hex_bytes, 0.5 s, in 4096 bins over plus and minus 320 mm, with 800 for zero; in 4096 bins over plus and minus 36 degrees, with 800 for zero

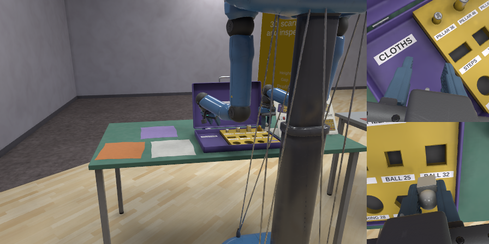R 508 493 1534, 1 100 0, 97 -1 23, 25. L 189 463 1531, 39 76 51, 80 0 -60, 43. Base. Camera 594, 0 29 96, 100 1 0

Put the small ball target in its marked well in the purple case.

8CA6BE7FF80E7FD92BFFF8008008008008008008AD800800800
